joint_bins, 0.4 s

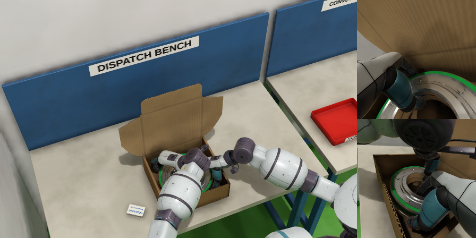R joints 52 8 -52 84 52 -63 7, 638 243 897, -23 25 -94, 64 76 5, 50, tips 22 20 154, 29 90 155, 5 91 155. L joints 51 45 -52 96 10 -87 89, 755 376 898, 15 11 -98, -64 -74 -18, 49, tips 22 -22 153, 30 -91 155, 6 -91 155. Torso joints 550. Base. Camera -406 607 2610, 63 -16 -76, -26 -97 -2

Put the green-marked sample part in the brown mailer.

128 127 128 126 128 129 127 114 124 103 133 128 143 131 128 137 130 128 127 128 126 128 130 128 110 126 152 133 129 112 132 128 119 131 128 128 128 128
